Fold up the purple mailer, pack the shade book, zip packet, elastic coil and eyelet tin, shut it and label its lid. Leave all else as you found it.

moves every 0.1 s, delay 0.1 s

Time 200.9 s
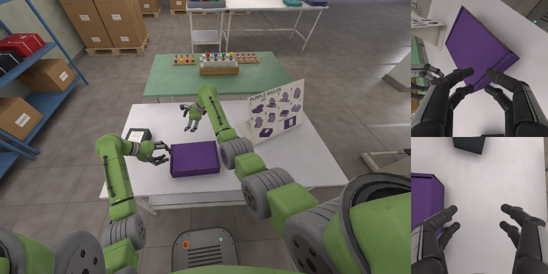C553 R474657396456589511488482598079t518452647i518547647m482548647r482453647e526608315 L449658344563573527451564441020t518518646i518482647m482482647r482518647e441629257 E493553

L472505504521521501500
L468506505521518501500
L460508506521508500500
L455509506520497499500
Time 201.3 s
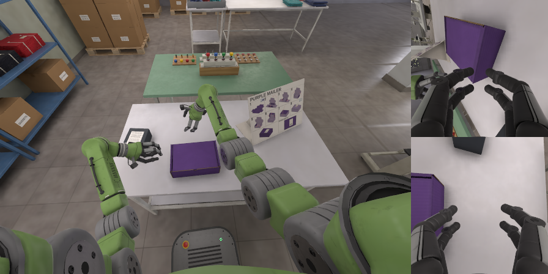C553 R474657396456589511488482598079t518452647i518547647m482548647r482453647e526608315 L436661347571564529439576479020t518518646i518482647m482482647r482518647e434629262 E493553

L459508505514484497500
L466507504508475495500
L471506502504471494500
L474505502502470493500
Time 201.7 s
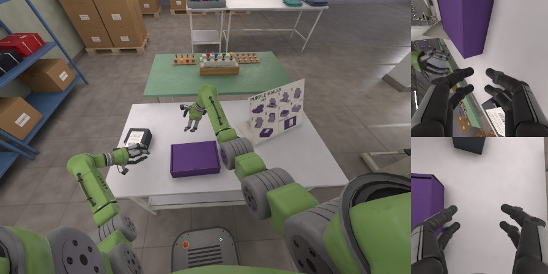C553 R474657396456589511488482598079t518452647i518547647m482548647r482453647e526608315 L417665350561552560451584477020t518518646i518482647m482482647r482518647e432635256 E493553

L475505503502469493500
L475506504502469493500
L476506503502470493500
L476505503502470493500
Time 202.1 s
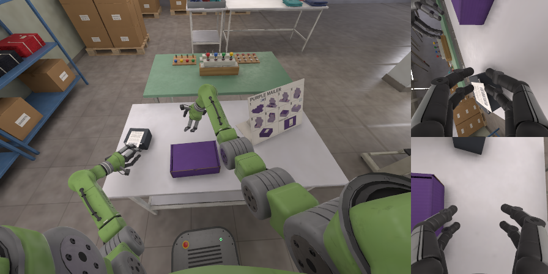C553 R474657396456589511488482598079t518452647i518547647m482548647r482453647e526608315 L406667353538546580471588464020t518518646i518482647m482482647r482518647e437637249 E493553

L476504503502469493500
L478504503502471493500
L487502502501482496500
L496499500501493499500
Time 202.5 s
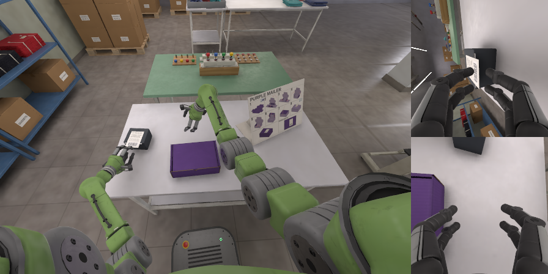C553 R474657396456589511488482598079t518452647i518547647m482548647r482453647e526608315 L395669355508541591496591459020t518518646i518482647m482482647r482518647e444639242 E493553

hold
L501499499500499500500
hold
hold
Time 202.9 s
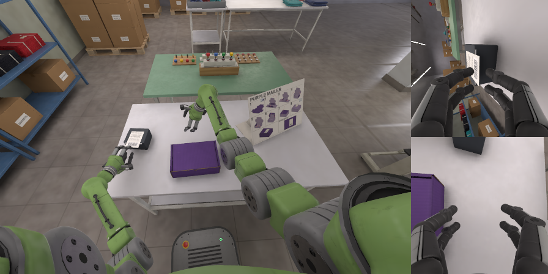C553 R474657396456589511488482598079t518452647i518547647m482548647r482453647e526608315 L395669355505541591497591459020t518518646i518482647m482482647r482518647e445639241 E493553

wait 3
L502499500
hold
L501499499
hold
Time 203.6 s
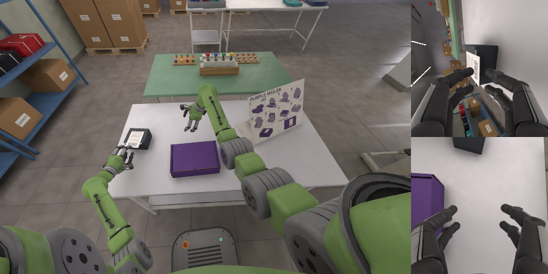C553 R474657396456589511488482598079t518452647i518547647m482548647r482453647e526608315 L395669355505541591497591459020t518518646i518482647m482482647r482518647e445639241 E493553

hold
L502503507
L503506515t500498500i500502500m500502500r500498500
L502507517500501500500t500497499i500506498m500506498r500495498
L502506516t500490497i500516494m500517494r500484494
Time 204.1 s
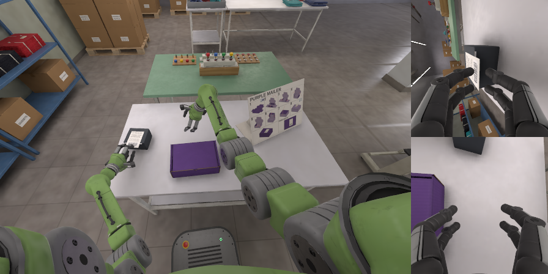C553 R474657396456589511488482598079t518452647i518547647m482548647r482453647e526608315 L396671359505541591497591459019t518517646i518483647m482483647r482517647e444639243 E493553

L502503514t500499500i500503499m500503499r500497499
L502500510t500493498i500510497m500510497r500490497
L501499506t500486493i500519490m500519490r500481491
Lt500474486i500534478m500534478r500466478
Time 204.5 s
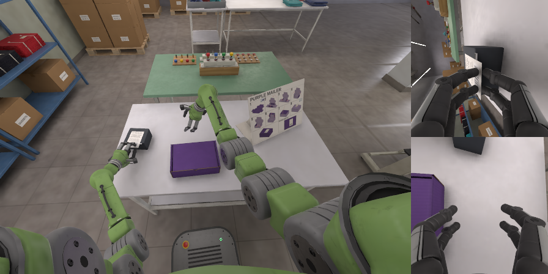C553 R474657396456589511488482598079t518452647i518547647m482548647r482453647e526608315 L396672365506541591497591459001t518510644i518493643m482493644r482508643e441639247 E493553

R501499499 Lt500476485i500534475m500534475r500465475
Lm500534475r500467476
Lt501480487i500534475m500534475r500468477
hold
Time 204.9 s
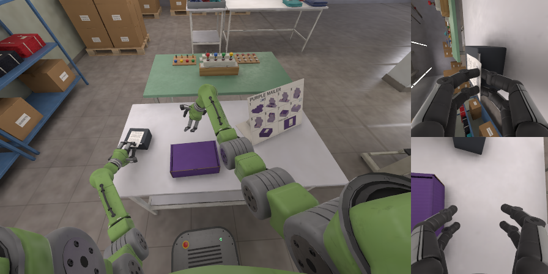C553 R474657396456589511488482598079t518452647i518547647m482548647r482453647e525608316 L396671365505540591497592460000t518505642i518494642m482494643r482505642e440639248 E493553

hold
R514499483497499508500t500505500i500495500m500495500r500505500 L501500496t500481488
R529498467493499516500t500511500i500489500m500489500r500511500 L501495493
R537498460492498519500t500511500i500488500m500489500r500511500 L501488490
R537496459492497520500t500510500i500488500m500488500r500512500 L501481486
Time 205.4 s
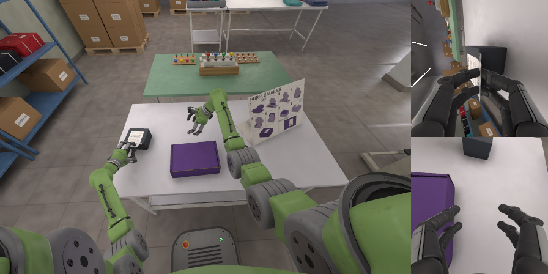C553 R482657387443582506490486599065t518459647i518541647m482541647r482459647e532615309 L396670364506541591497591459000t518505642i518495642m482495643r482505642e441639246 E493553

R536496458491497521500t500511500i500488500m500488500r500512500 L500474484
R535497459491498521500t500512500i500488500m500488500r500512500 L500471485
R534499461491498520500t500513500i500487500m500487500r500513500 L501468486e504500494
R532500464491497518500t500513500i500487500m500487500r500513500 L506468489500500499500
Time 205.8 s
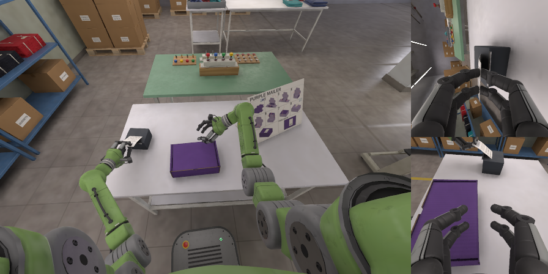C553 R496655370422562496491494599037t518473647i518527647m482527647r482473647e545626298 L396659358505541591497591459000t518505642i518495642m482495643r482505642e443638244 E493553

R520499478495497512500t500513500i500487500m500487500r500513500 L523480499500499498500
R507499491t500505498i500493498m500493498r500507498 L541494510499498497500
R501500497499499501500t500515494i500479491m500478491r500522491 L549504515499498497500
Rt500502500i500497500m500496500r500503500 L550507515500498497500
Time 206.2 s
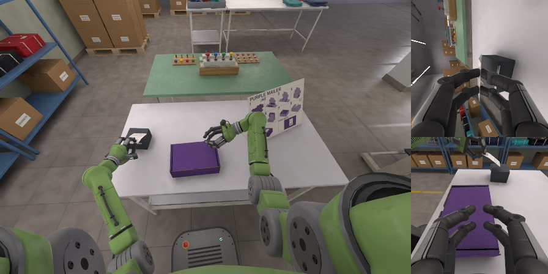C553 R502654362414550491489498599011t518486646i518513646m482514646r482486646e550629291 L408652359504542590501591458000t518505642i518495642m482495643r482505642e447638240 E493553

Rt500509497i500487495m500487495r500513495 L551506510501498497500
Rt500496503i500506504m500505503r500495503 L552503505501498498500
Rt500497502 L553501499501498499500
Ri500506503 L553500494501498499500
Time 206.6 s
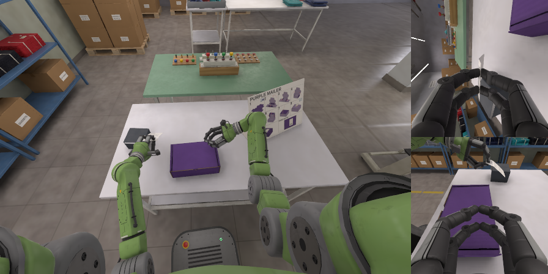C553 R502654362414550490488499599000t518491646i518507645m482508645r482492645e550629291 L430655363502542591505591458000t518505642i518495642m482495643r482505642e450637234 E493553

L553499492501498500500
Ri500501500 L552499492500498500500
R500499500 L552499492500498500500
L552498491501498500500
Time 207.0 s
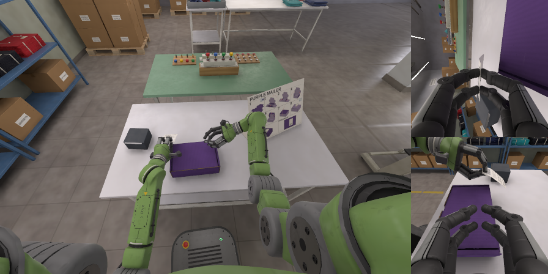C553 R502654362414550490488499599007t518489647i518511647m482511646r482489646e550629291 L453655361499542591507591458000t518505642i518495642m482495643r482505642e448636227 E493553

L552498490501497500500
L551497489501497500500
L549494482502498501500
L545492474502498502500
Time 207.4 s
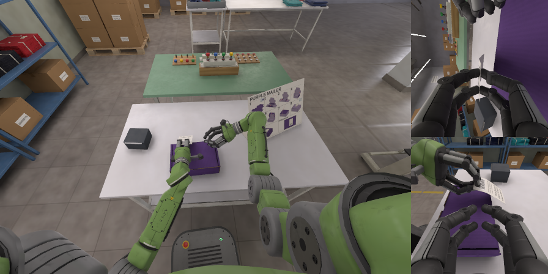C553 R502654362414550490488499599007t518489647i518511647m482511646r482489646e550629291 L475654356495540591508591460000t518505642i518495642m482495643r482505642e445637229 E493553

L538489467502498503500
L530490464502498504500
L517503478
L505517495498500500500
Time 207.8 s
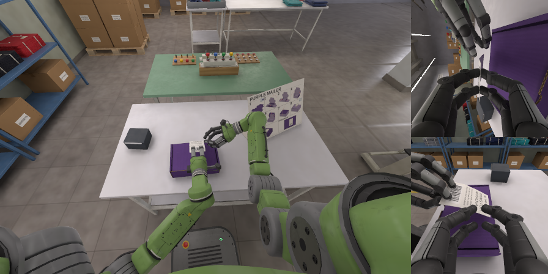C553 R502654362414550490488499599007t518489647i518511647m482511646r482489646e550629291 L490650343490536593504593464000t518505642i518495642m482495643r482505642e442637231 E493553

L499521501495500499500
L499518499494500500500
L500513497493500500500i500532477
L500510495493500499500
